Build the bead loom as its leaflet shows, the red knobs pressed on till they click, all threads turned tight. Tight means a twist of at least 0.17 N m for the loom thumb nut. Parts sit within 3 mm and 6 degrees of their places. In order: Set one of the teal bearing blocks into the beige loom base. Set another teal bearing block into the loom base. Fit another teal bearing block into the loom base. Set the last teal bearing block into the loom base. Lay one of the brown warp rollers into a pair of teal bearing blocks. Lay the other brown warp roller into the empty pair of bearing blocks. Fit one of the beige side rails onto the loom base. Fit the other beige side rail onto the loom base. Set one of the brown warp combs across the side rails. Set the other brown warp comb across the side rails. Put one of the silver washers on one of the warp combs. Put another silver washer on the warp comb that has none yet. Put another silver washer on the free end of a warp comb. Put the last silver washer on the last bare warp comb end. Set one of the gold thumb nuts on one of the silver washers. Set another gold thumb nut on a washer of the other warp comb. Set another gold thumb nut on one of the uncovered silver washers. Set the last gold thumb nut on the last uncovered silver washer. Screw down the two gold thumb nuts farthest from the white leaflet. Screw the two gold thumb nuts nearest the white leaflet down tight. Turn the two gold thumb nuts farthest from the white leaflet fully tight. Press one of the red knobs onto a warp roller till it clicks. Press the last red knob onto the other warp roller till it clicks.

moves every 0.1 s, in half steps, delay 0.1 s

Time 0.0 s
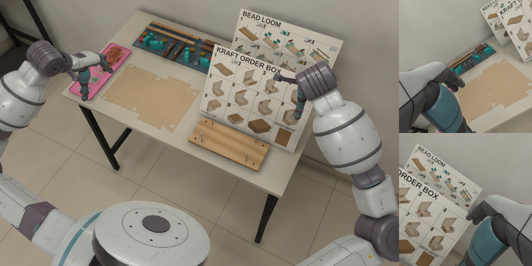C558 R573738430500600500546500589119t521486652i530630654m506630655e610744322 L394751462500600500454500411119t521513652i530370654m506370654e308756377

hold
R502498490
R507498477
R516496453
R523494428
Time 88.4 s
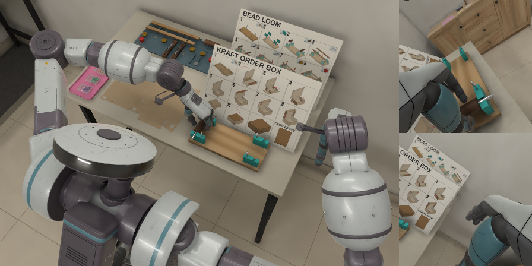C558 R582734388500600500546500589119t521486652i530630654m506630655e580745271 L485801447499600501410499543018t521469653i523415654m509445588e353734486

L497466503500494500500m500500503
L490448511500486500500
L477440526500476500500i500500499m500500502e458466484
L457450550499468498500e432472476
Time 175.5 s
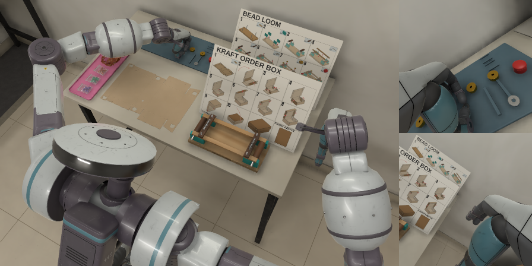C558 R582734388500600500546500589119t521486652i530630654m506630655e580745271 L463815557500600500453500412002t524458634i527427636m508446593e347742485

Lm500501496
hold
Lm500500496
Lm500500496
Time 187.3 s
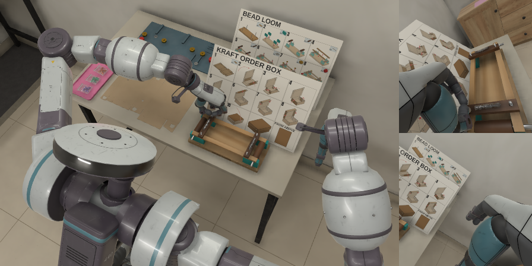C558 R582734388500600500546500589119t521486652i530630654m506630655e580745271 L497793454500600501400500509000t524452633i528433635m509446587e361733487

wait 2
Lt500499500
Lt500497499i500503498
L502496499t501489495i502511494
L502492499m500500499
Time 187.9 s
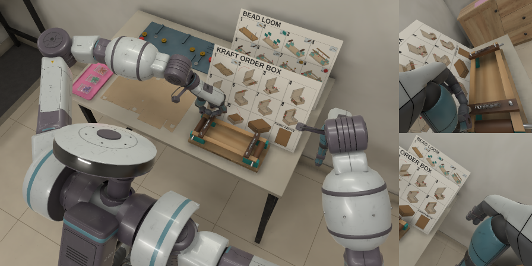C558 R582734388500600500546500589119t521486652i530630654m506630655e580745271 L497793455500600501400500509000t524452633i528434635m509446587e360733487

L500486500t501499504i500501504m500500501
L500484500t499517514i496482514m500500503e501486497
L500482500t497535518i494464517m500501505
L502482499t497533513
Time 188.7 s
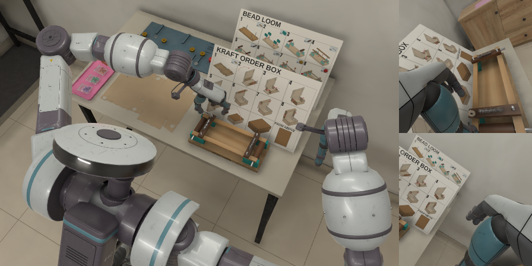C558 R582734388500600500546500589119t521486652i530630654m506630655e580745271 L497788454500600501400499509045t521487652i521397653m509446592e361729486

L508494499
L508498499
L506500499
L506502499
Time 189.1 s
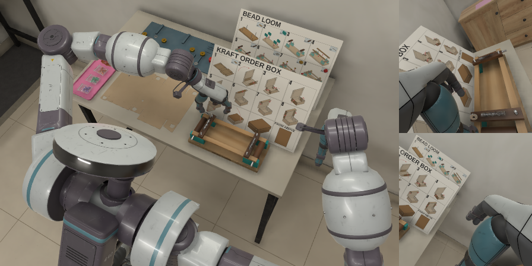C558 R582734388500600500546500589119t521486652i530630654m506630655e580745271 L499787454500600501400499509046t522487652i521397653m509446593e362729487

L506500499
L508500499
L509500500
L509500500
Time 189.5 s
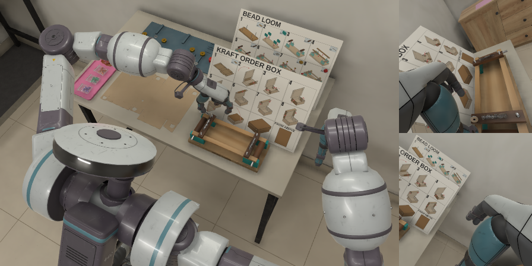C558 R582734388500600500546500589119t521486652i530630654m506630655e580745271 L500787454500600501400499509046t522487652i521397653m509446593e364729487

hold
hold
hold
L502512499
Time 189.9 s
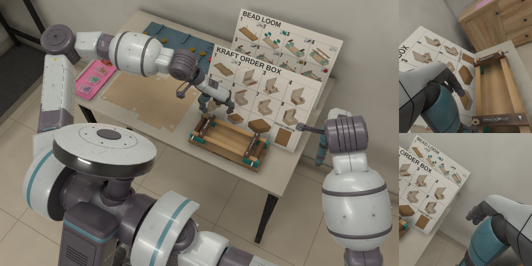C558 R582734388500600500546500589119t521486652i530630654m506630655e580745271 L501787454500600501400499509046t522487652i521397653m509446593e365729487

L504522500e509502500
L509526500
L511516500
L510512498
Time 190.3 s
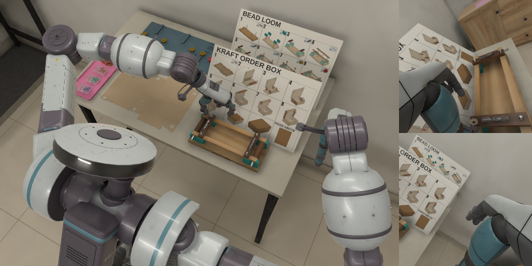C558 R582734388500600500546500589119t521486652i530630654m506630655e580745271 L503791454500600501400500509046t522487652i521397653m509446593e366730487

L509506496
L507504497
L505502498
L504500500
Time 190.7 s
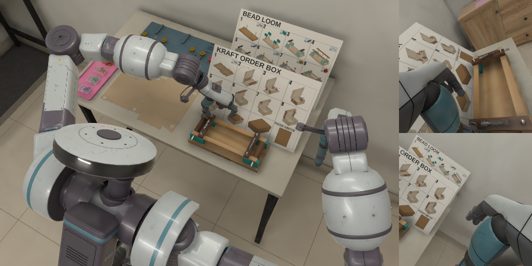C558 R582734388500600500546500589119t521486652i530630654m506630655e580745271 L504792453499600501400499509046t522487652i521397653m509446593e368730487

L503500501
L503500501
L502500499
Lt499500500
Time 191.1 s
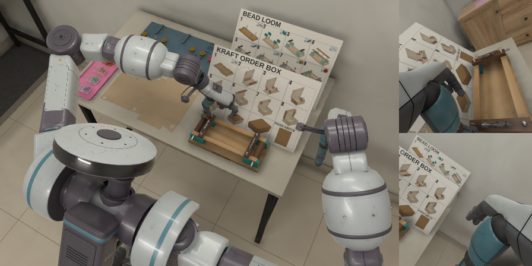C558 R582734388500600500546500589119t521486652i530630654m506630655e580745271 L505792453500600501400500509046t522488652i521397653m509446593e369731487

L502498499
hold
L504496498
hold
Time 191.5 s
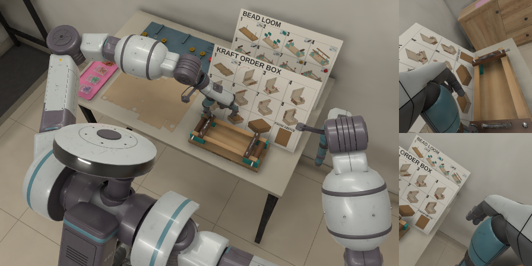C558 R582734388500600500546500589119t521486652i530630654m506630655e580745271 L505792453500600501400500509046t521488652i521397653m509446593e369730487

L503496501t501500500
Lt499499500
Lt501500500
hold
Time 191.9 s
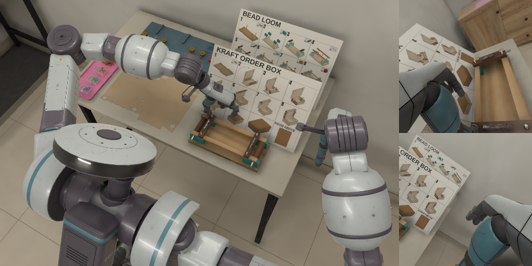C558 R582734388500600500546500589119t521486652i530630654m506630655e580745271 L506791453500600501400500509046t521488652i521397653m509446593e370730487

hold
L501500497
L503498497
hold
L504498498t496499500
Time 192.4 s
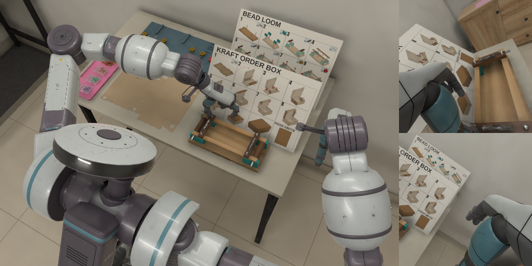C558 R582734388500600500546500589119t521486652i530630654m506630655e580745271 L506791453500600501400500509047t522488652i521397653m509446593e370730487

L504498498
L504498498t496498500
hold
L502500499t500498500
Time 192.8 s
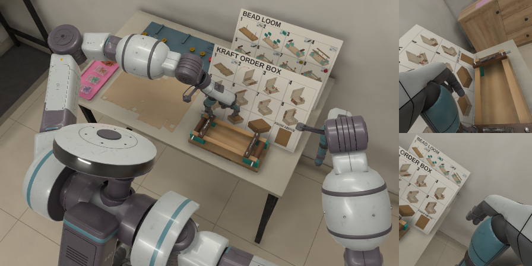C558 R582734388500600500546500589119t521486652i530630654m506630655e580745271 L507790453500600501400499509046t517488652i521397653m509446593e371730487

hold
Lt501499500
Lt502499500
L501500497
L503500497t502499500
L505498496
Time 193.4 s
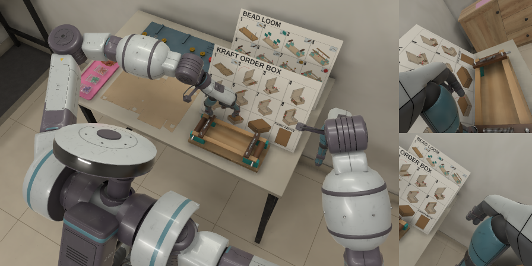C558 R582734388500600500546500589119t521486652i530630654m506630655e580745271 L507790453500600501400499509046t518487652i521397653m509446593e371730487

L505500498t500498500
L505500498
L505500498t498498500
L505500498t498498500
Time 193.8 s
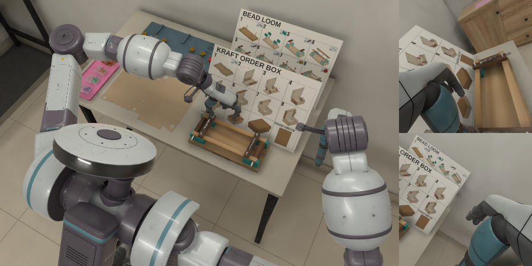C558 R582734387500600500546500589119t521486652i530630654m506630655e580745271 L508790452499600501400499509046t518487652i521397653m509446593e372729487

Lt498498500
L502502499
hold
hold
L500488500t500498500
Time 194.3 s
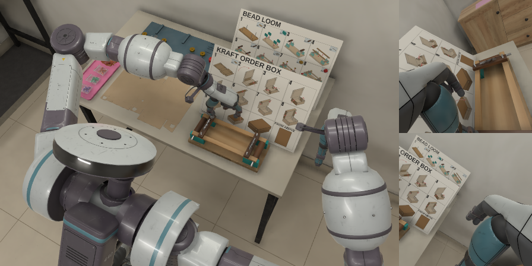C558 R581734388500600500546500589119t521486652i530630654m506630655e580745271 L508790451499600501400499509045t516486652i521397653m509446593e373729487

L495474502t504500502i500502497
L477460508t505502501i501505491e475480494
L455456516t505502501i503508487e450478492
L425466527i503508486e417496491
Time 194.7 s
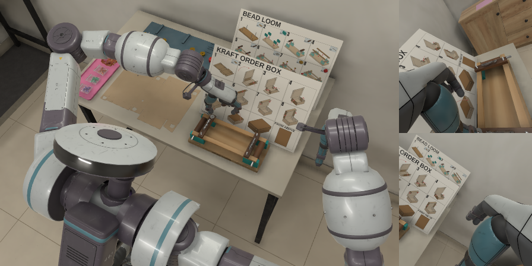C558 R582734388500600500546500589119t521486652i530630654m506630655e580745271 L507786452499600501400499509043t519486653i522400649m509446593e371727487

L402482540498502501500t501501500i502509491e396510488
L390494552i501509497e381524483
L389496561i501503500e377524476
L392502568t501487496i501506498m500500499e385532473
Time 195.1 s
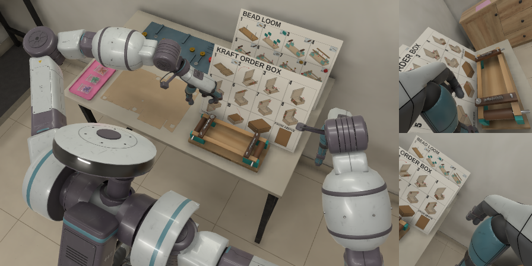C558 R581734388500600500546500589119t521486652i530630654m506630655e580745271 L486780461500600501401500510038t521488653i525413635m509446593e351728484

L402500579501502502500t500497497i500502500m499500500e397530472
L415502593t500498492i500504500m500500501e418524473
L430504604499502503500t501498488m500500501e440524479
L452512612t502493485e469524490
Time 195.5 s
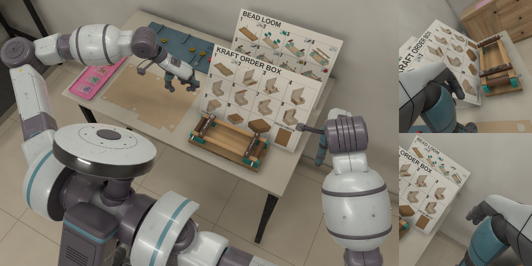C558 R581734387500600500546500589119t521486652i530630654m506630655e580745271 L466781478500600501401500511030t522482647i526417635m508446593e330734478

L472522618t502491489e494524501
L494536619t501490494e516522510
L512546615500502500500t500491498e537520519
L529550612t500495500e555522526
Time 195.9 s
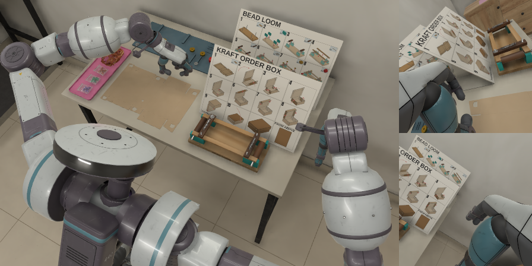C558 R581734387500600500546500589119t521486652i530630654m506630655e581746272 L461786501499600500401499512018t524470633i526418635m508446593e327739478

L538554610t500497500e568524529
L549558605503500501500t500500499i500503499e579526530
L557552602t501490496i502512495m500500497e587522529
L558548590t500500501i500499500m500499500e585522523
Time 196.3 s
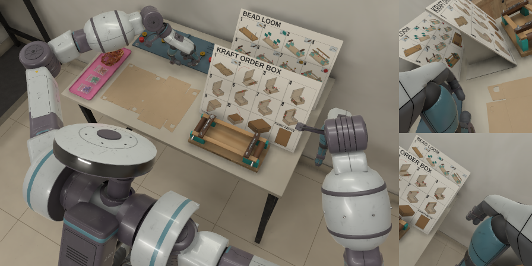C558 R581734388500600500546500589119t521486652i530630654m506630655e580746272 L469797523499600499401499513013t524466632i526420634m508446593e340744483

L553544575t500501501m500500501e582522520
L542532555504502498500e563518513
L529522535
L514508518
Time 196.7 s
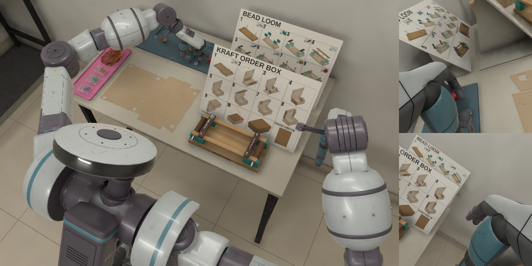C558 R582734388500600500546500589119t521486652i530630654m506630655e580745271 L478805538499600499401499514013t524465633i526418635m508446593e356749488

L506502504
hold
hold
L500512500
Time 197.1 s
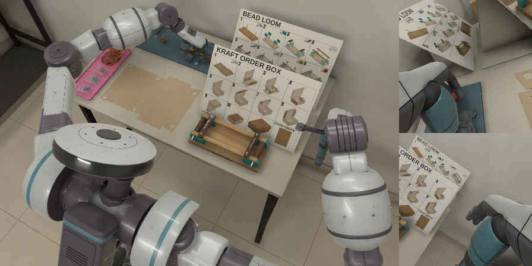C558 R581734387500600500546500589119t521486652i530630654m506630655e580745271 L480806539499600500401499514013t524465633i526418635m508446593e359750488

L498522501
L498534501
L498534501502500499500
L498528501
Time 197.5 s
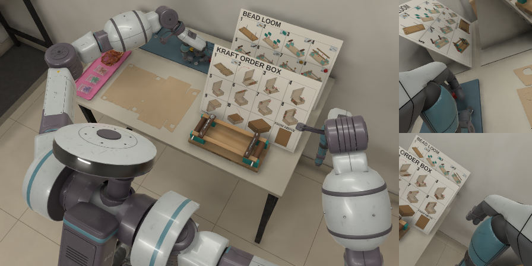C558 R582734388500600500546500589119t521486652i530630654m506630655e580745271 L480810539499600500401499514013t524465633i526418635m508446593e358752488

L500516500
hold
L500502500
Lt500499501i500501501
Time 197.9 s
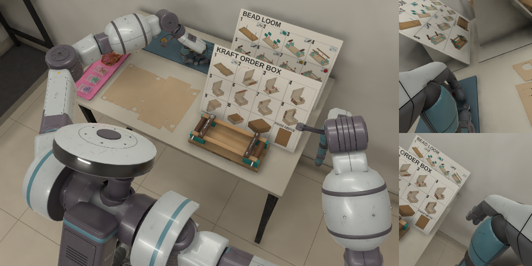C558 R582734388500600500546500589119t521486652i530630654m506630655e580745271 L479813539500600501401500514013t524465633i526418635m508446593e358754488

Lt500496501i500504501
Li500505500
Lt500497500i501505500
Lt500498500i501505500
Li501505500
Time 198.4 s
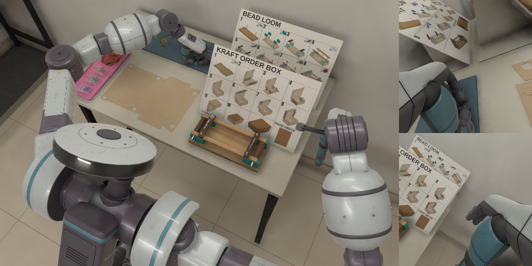C558 R582734388500600500546500589119t521486652i530630654m506630655e580745271 L479814539500600501401500514007t524462634i526423635m508446593e358754488

Lt500497500i500505500
Lt500496500i500505500
Lt500496500i501505500
Lt500500499i500501499
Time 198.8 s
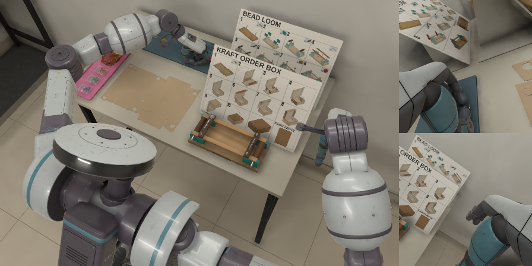C558 R582734388500600500546500589119t521486652i530630654m506630655e580745271 L479814539500600501401500514001t524459634i527429636m508446593e358754488

Lt500497498i500503498m500500497
Lm500501496
Lm500501496
Lm500500496
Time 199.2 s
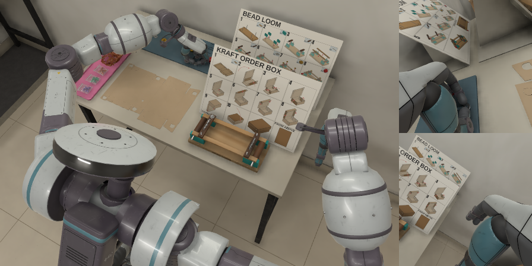C558 R582734388500600500546500589119t521486652i530630654m506630655e580745271 L479814539500600501401500514000t524458634i527430636m509446591e358754488

Lm500500496
hold
Lm500500497
hold
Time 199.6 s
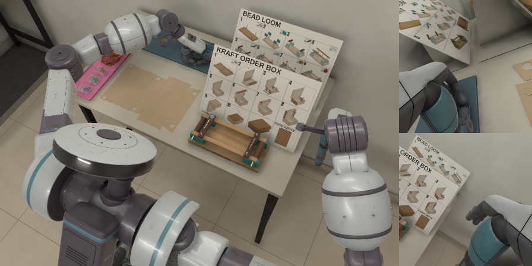C558 R582734388500600500546500589119t521486652i530630654m506630655e580745271 L479814539500600501401500514000t524458634i527430636m509446585e358754488

L499494498m500499498
L497484493
L487466480e479474498
L476450462
L463430442500498500500
